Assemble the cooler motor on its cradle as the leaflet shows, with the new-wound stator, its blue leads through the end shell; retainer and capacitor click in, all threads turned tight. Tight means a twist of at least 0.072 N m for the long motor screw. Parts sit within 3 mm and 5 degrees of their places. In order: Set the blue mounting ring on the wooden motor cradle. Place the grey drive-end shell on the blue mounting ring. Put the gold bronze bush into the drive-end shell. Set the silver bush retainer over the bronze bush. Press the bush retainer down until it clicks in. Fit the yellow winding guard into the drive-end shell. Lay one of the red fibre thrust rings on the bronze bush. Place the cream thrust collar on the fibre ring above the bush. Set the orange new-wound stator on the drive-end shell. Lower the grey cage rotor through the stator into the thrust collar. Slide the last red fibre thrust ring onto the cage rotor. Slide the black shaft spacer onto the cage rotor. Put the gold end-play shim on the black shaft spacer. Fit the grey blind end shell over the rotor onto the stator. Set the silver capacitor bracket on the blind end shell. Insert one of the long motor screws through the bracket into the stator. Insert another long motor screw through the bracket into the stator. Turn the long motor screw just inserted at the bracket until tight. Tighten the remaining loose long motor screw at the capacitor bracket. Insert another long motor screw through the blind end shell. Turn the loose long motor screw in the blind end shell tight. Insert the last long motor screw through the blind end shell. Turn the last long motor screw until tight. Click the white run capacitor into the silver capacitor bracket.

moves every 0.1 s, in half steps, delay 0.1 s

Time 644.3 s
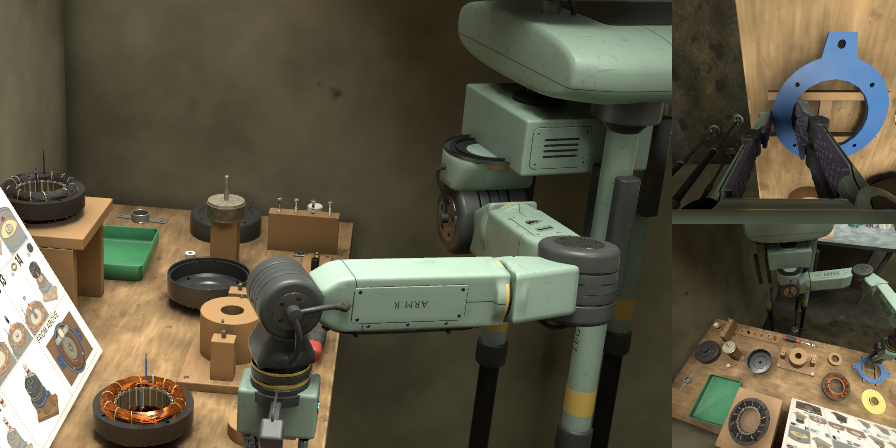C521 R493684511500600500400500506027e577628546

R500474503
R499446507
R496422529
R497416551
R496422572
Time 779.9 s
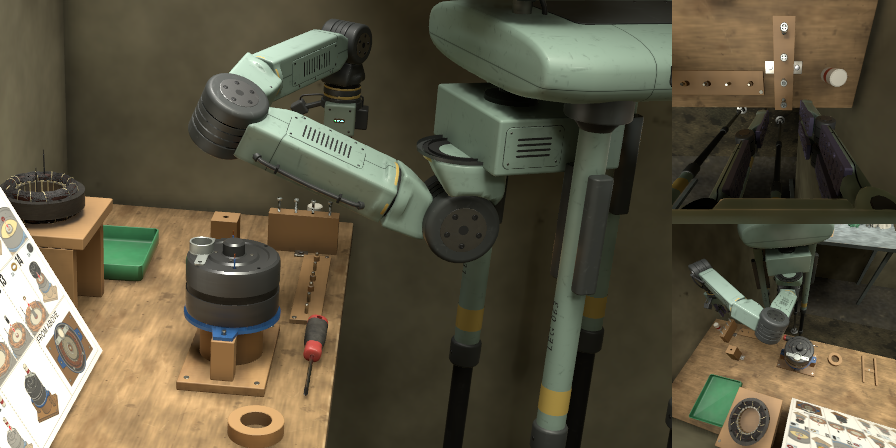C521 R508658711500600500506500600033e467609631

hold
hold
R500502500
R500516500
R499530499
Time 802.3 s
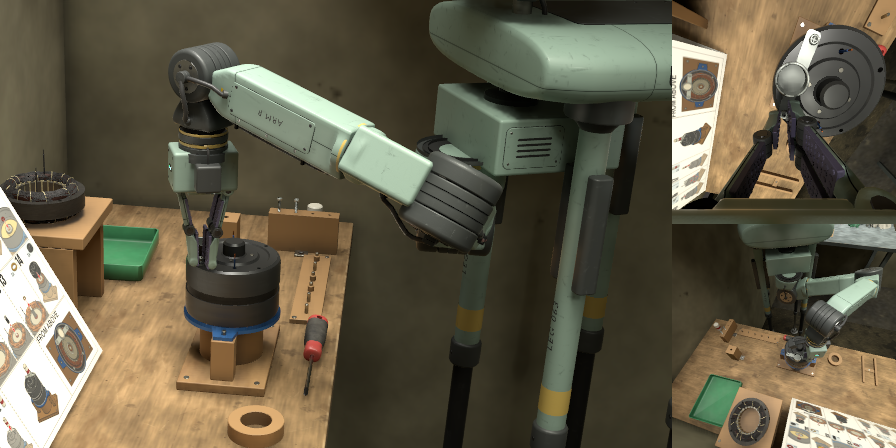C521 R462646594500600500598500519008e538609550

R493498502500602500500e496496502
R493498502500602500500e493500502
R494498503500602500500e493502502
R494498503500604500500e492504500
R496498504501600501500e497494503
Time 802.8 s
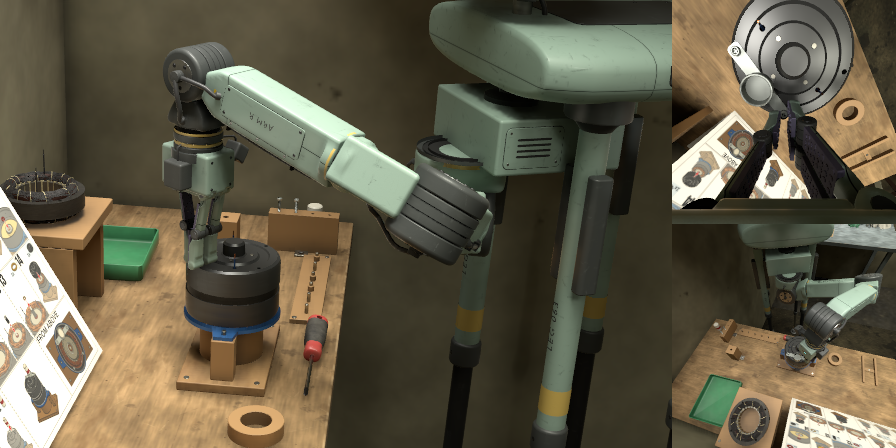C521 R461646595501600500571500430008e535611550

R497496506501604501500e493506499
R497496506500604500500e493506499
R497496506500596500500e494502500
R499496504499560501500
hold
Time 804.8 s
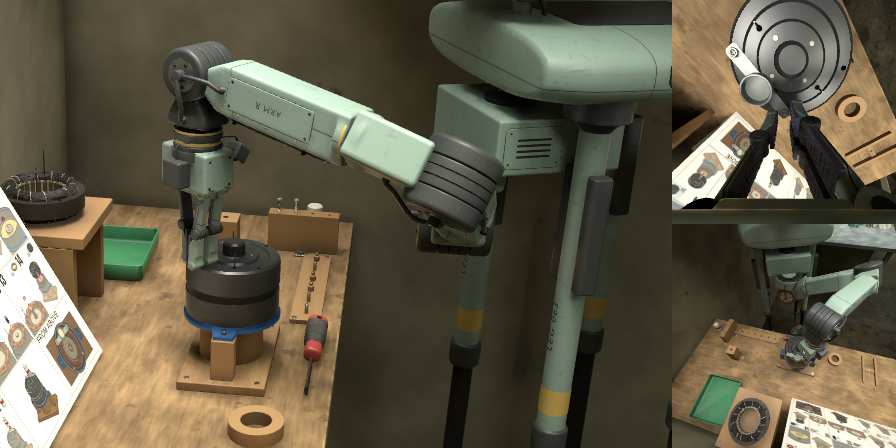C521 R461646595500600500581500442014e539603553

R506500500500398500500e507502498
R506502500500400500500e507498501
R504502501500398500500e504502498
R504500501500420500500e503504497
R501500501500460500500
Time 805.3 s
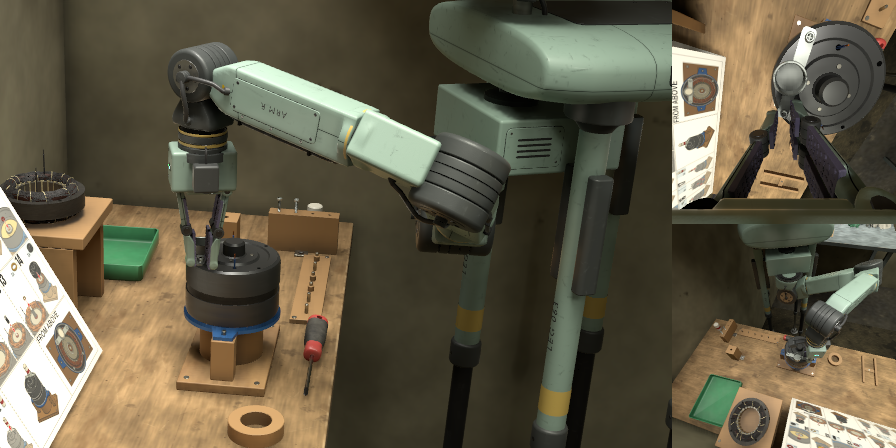C521 R463646594500600500595500532014e541602553

hold
hold
hold
R500502500500500500493
hold
hold
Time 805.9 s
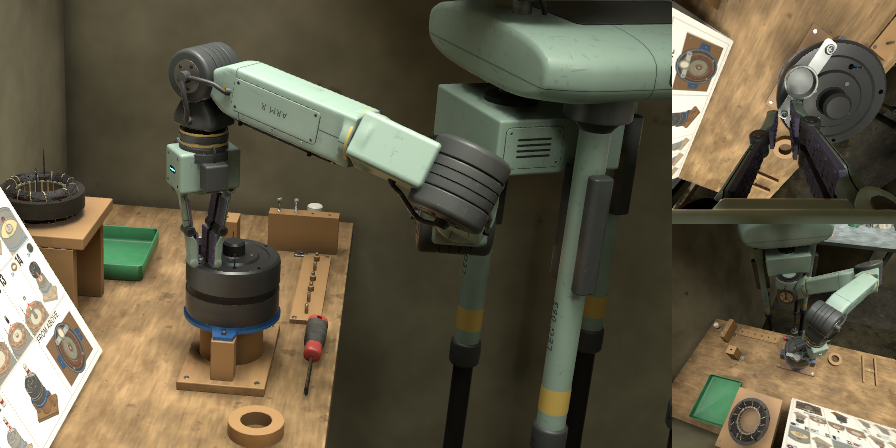C521 R463646595500600500588500548012e541603553

hold
hold
R501500499500500500497
R499500499500522500500
R497500497500564500500
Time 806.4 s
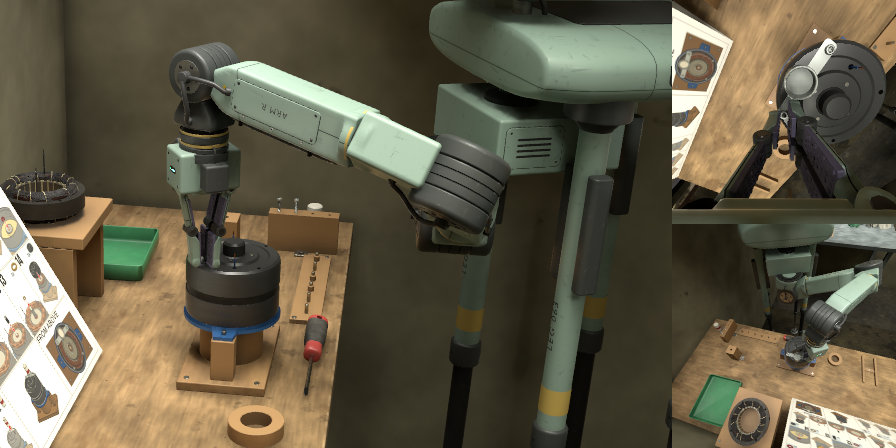C521 R463646595500600500588500548008e541603553

R494500497500594500500
R493500499500602500500
R493500499500602500500e486518495
R494500500500600500500e499496501
R493500502500604500500e499496501
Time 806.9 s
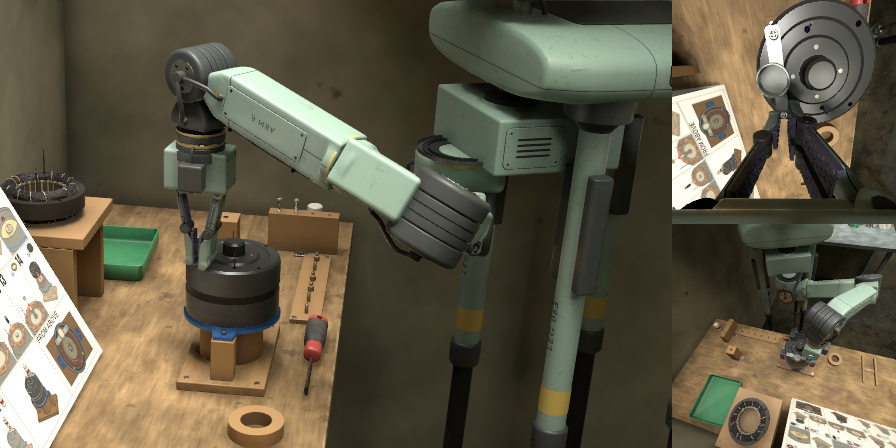C521 R462646595501600500596500472008e535612550

R494500503500602500500e494502500
R494500503501602501500e494502500
R496500504501604501500e497494503
R496500504499604501500e494502500
R497500506499602501500
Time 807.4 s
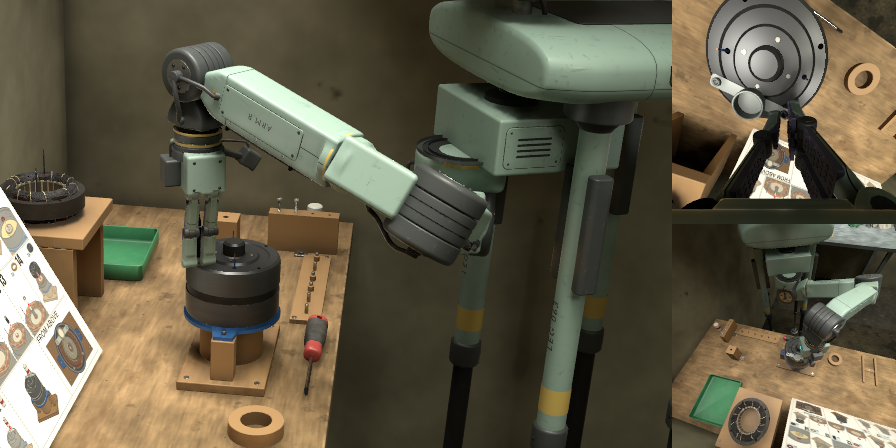C521 R461646596501600501532500405008e534611550

R499500504500580500500
R497500503500540500500
hold
hold
R497500500501500501506
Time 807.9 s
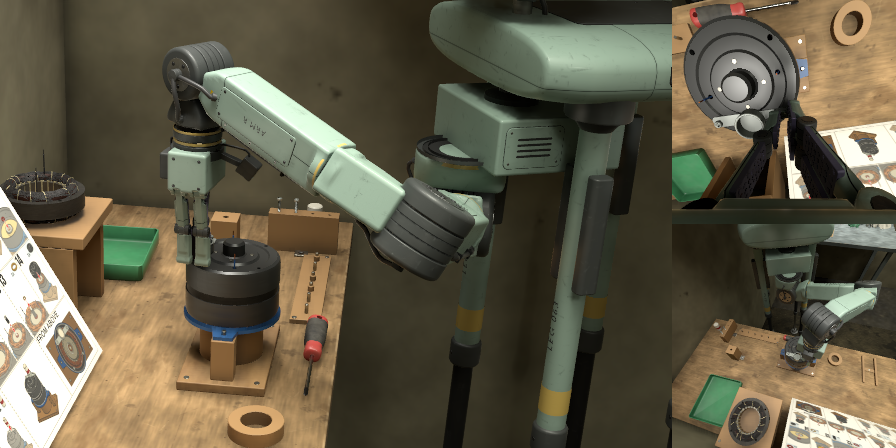C521 R461646596501600500477500403008e531616549

hold
hold
hold
R500502500500492500500
R501500499500456500500e514476505
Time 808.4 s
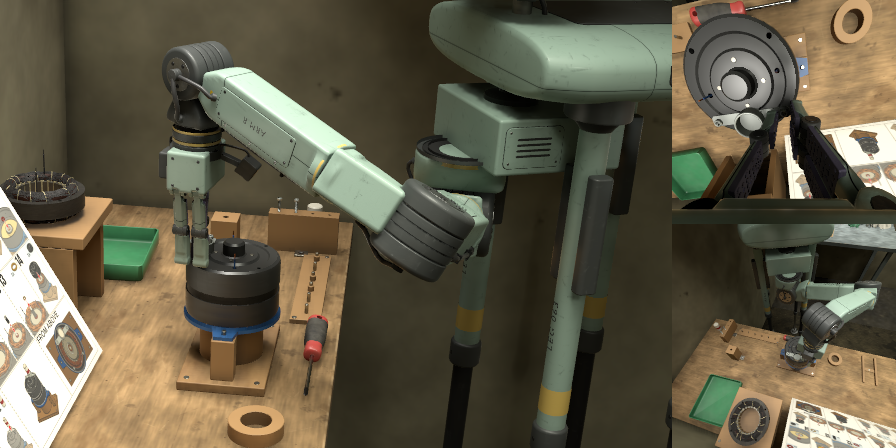C521 R460646596500600500477500403014e531616549

R501500496500418500500
R500502494500402500500
R500502494500398500500e528452514
R503502494500398500500
R503502494500398500500e517476508
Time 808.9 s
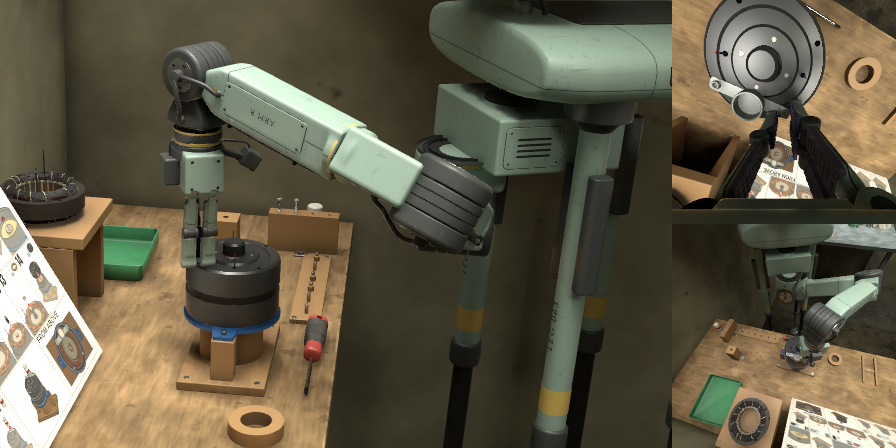C521 R461646595500600500544500410014e536607552

R504502496500398500500e512486505
R504500496500398500500e507496501
R506500497500398500500e507496501
R506502500500396500500e506500500
R507500501499396499500e501508496
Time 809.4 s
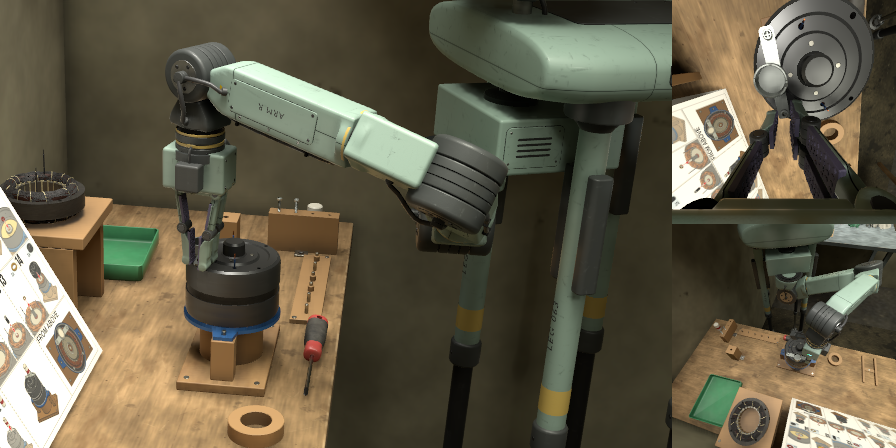C521 R462646594500600500599500483014e540602553

R504500501500404500500e503500500
R501502501500440500500
hold
hold
R500502500500500500500
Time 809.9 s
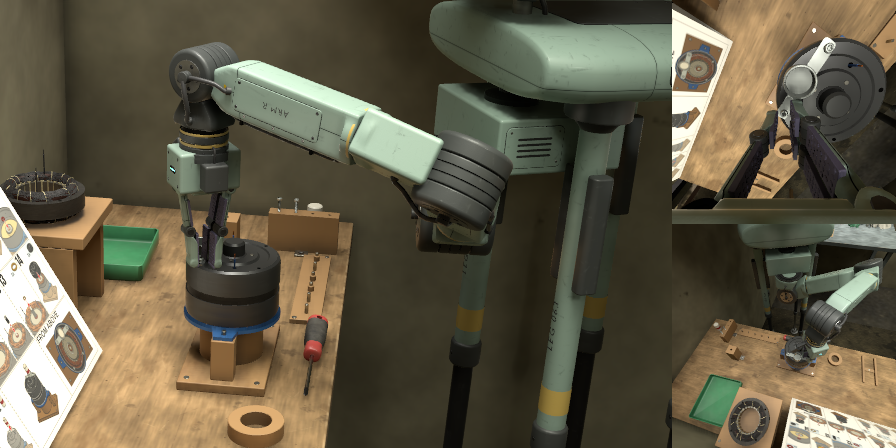C521 R463646595500600500588500547014e541602553

hold
R500500500500500500493
hold
hold
hold
R499500499500508500500
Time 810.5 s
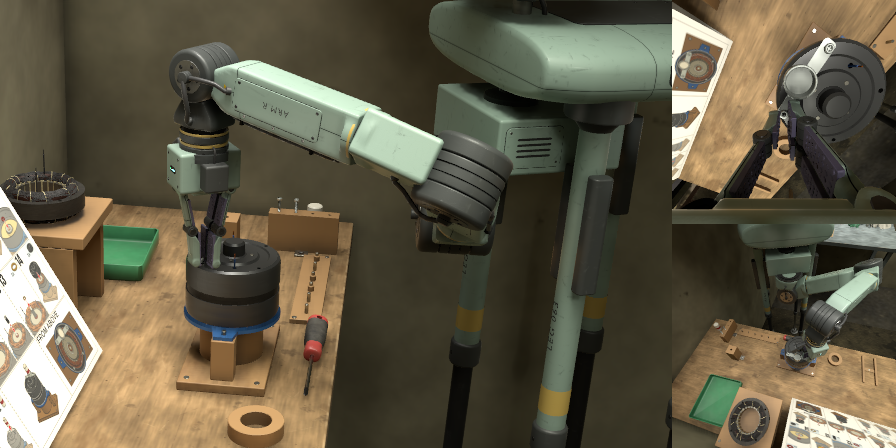C521 R463646595500600500588500547008e541602553

R499500499500544500497
R496500499500582500500
R493500499500600500500
R494500500500600500500e475538488
R494500500500600500500e487514496
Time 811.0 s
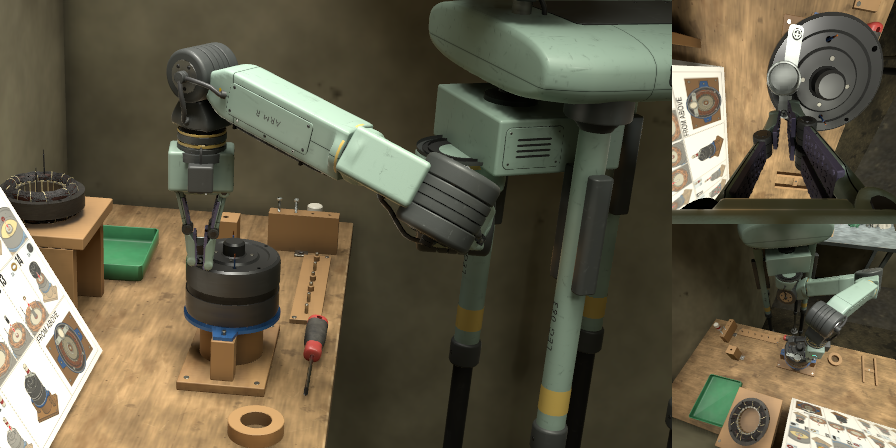C521 R462646594500600500600500499008e537609550

R493500502500602500500e494508497
R494500503500602500500e494502500
R494500503500602500500e499496501
R496500504500602500500e497500500
R497500506500602500500e497502500
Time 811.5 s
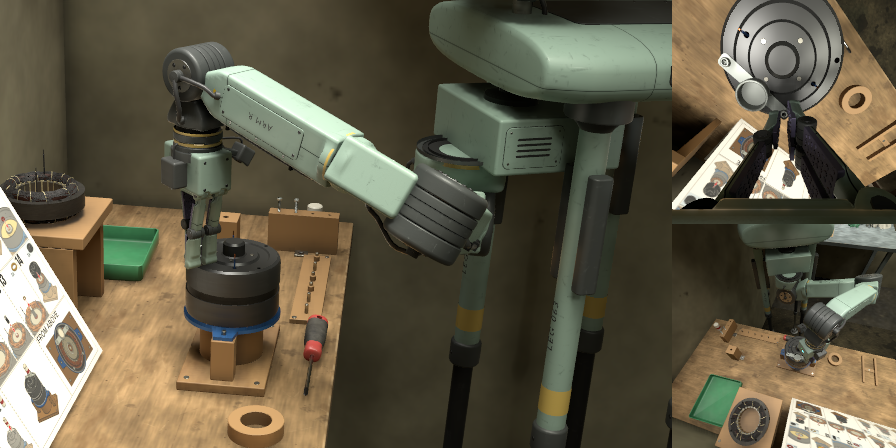C521 R461646595500600500557500418008e534611550

R497500506500604500500e496506499
R499500504500594500500
R500500503501558501500
hold
R500500500500504500500
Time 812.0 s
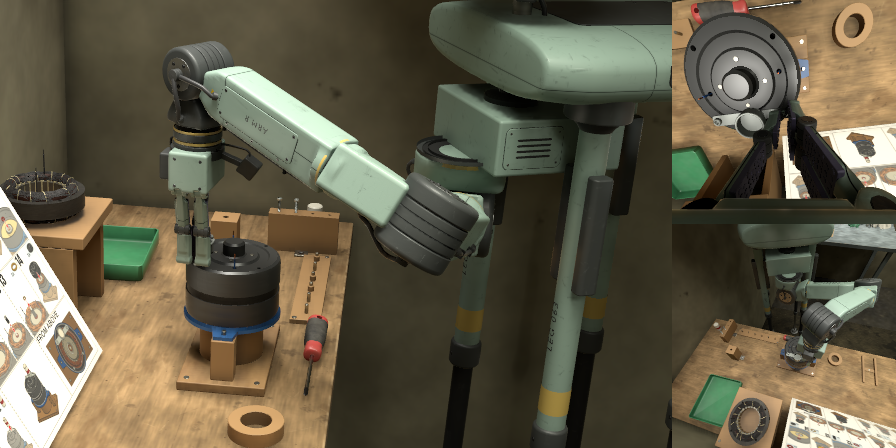C521 R461646596500600500478500402008e532615549

hold
hold
R499500499500498500506
hold
hold
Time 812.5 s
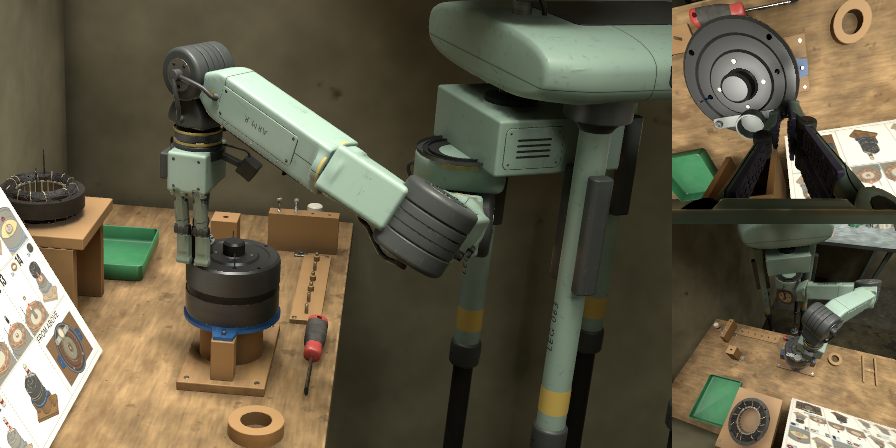C521 R461646596500600500476500403009e532615549

hold
R501502501500494500500
R500502500500458500500e514476505
R500502497500420500500
R500502494500402500500
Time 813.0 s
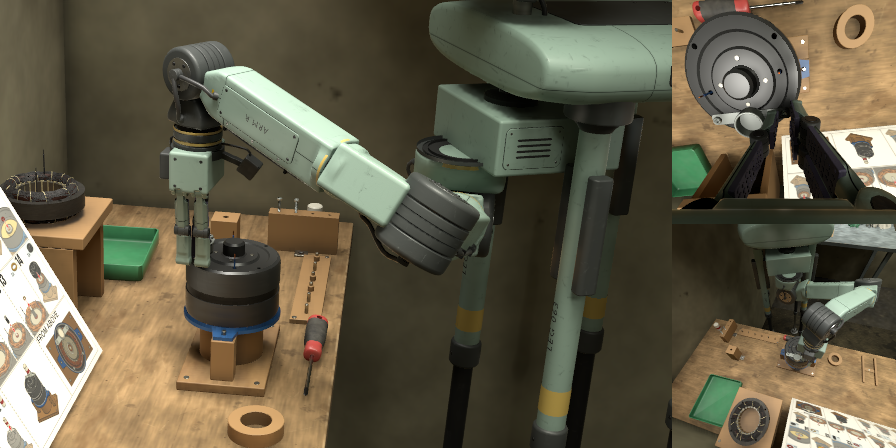C521 R461646596500600500490500401014e533613550

R501502493500398500500
R501502493500396500500
R503502494500396500500e517476508
R503502494500400500500e507498498
R504502496500396500500e508498500
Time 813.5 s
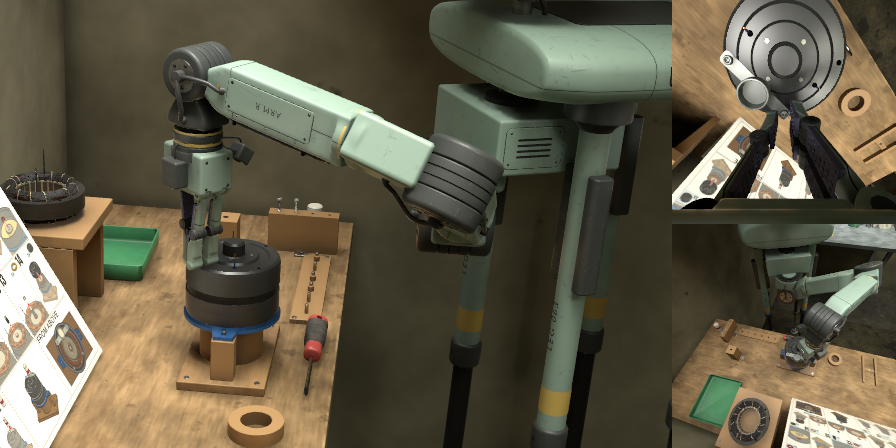C521 R461646595500600500574500433014e539603553

R506502497500398500500e506504497
R507500498500400500500e506502500
R506500500500396500500e506500500
R506500503499406499500e504496501
R504502501499440499500
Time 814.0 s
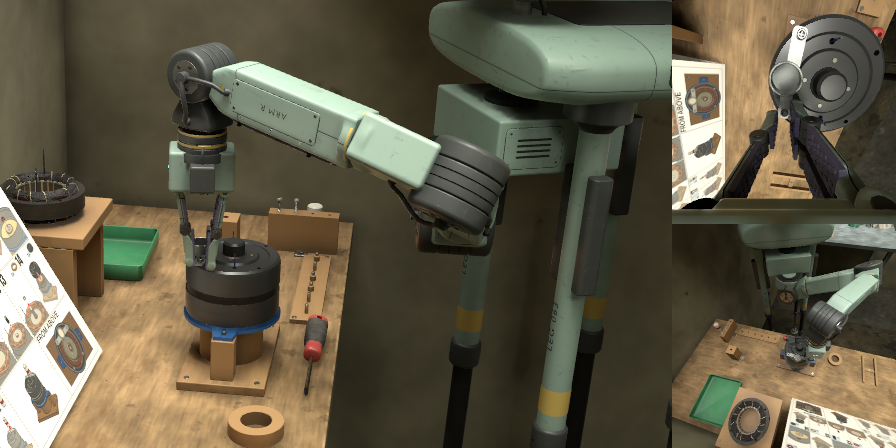C521 R462646594500600500598500522014e541603553

R500502500500478500500e501502499
hold
hold
R500502500500500500493
hold
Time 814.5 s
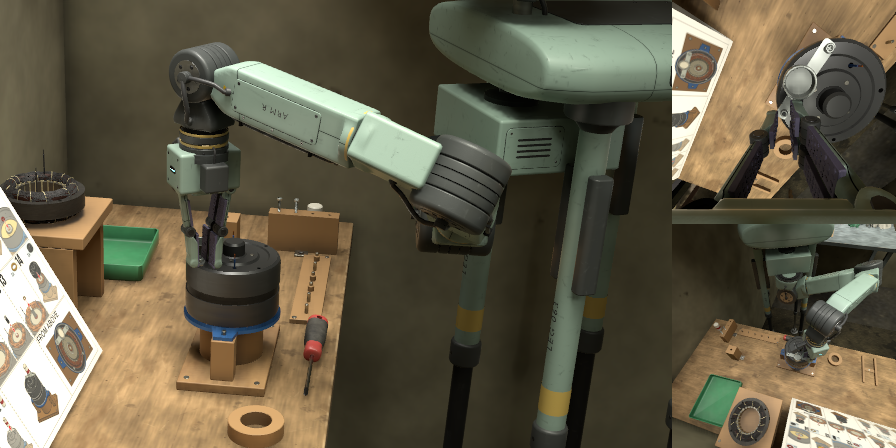C521 R463646595500600500588500548014e541603553

hold
hold
hold
hold
R499500499500508500497
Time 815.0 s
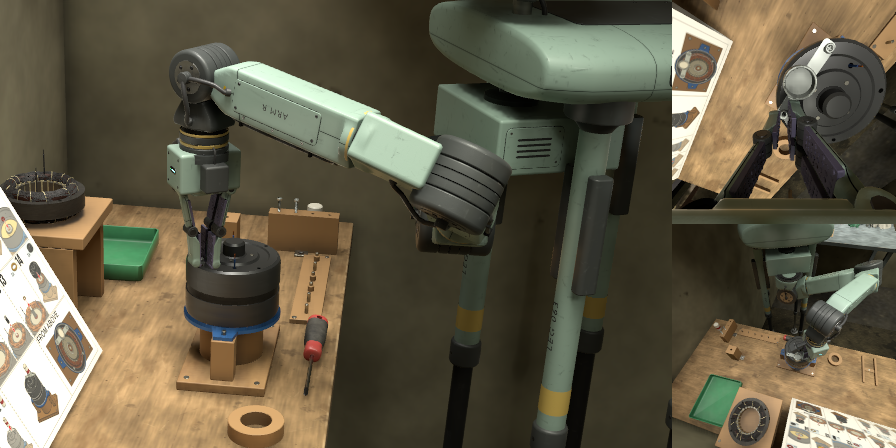C521 R463646595500600500588500548008e541603553

R497500500500544500500
R496500499499580501500
R493500499500596500500
R494500500500602500500e480526492
R493500502500602500500e489510498
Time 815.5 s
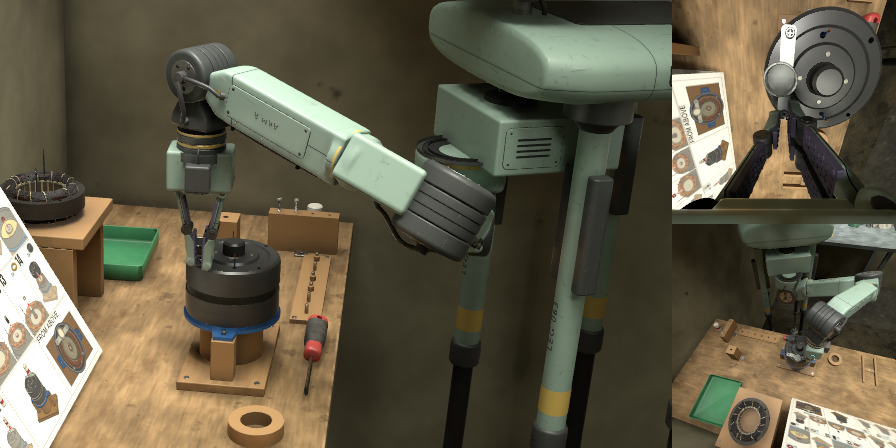C521 R462646594501600500600499490008e537610550

R494500503500602500500e494502500
R494500503500602500500e493506499
R496500504500602500500e499496501
R496500504500604500500e493506499
R497500506500604500500e496498502
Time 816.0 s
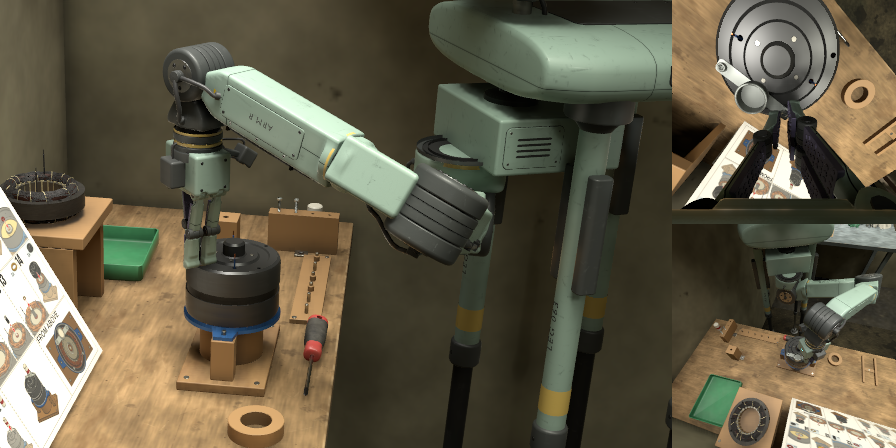C521 R461646595500600500550500413008e535611550

R497500506500602500500e493506499
R499500504500594500500
R500500503500560500500
R499500501500522500500
hold
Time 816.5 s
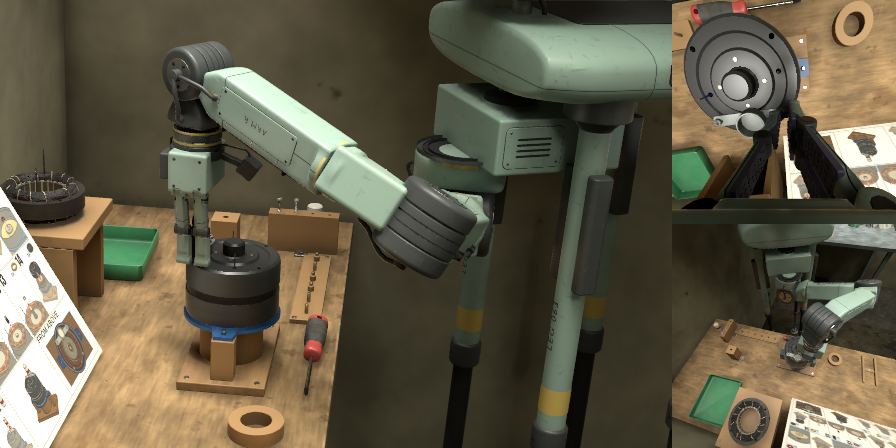C521 R461646596500600500478500403008e532615549

hold
R500500500500500500506
hold
hold
hold
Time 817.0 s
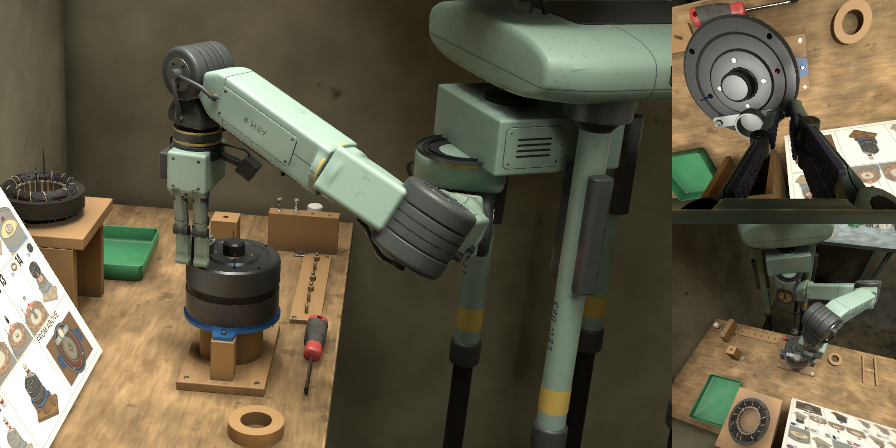C521 R461646596500600500477500403014e531615549

R500502500500492500500
R500502497500456500500
R500502494500420500500e524462509
R500502494500404500500
R500502494500400500500
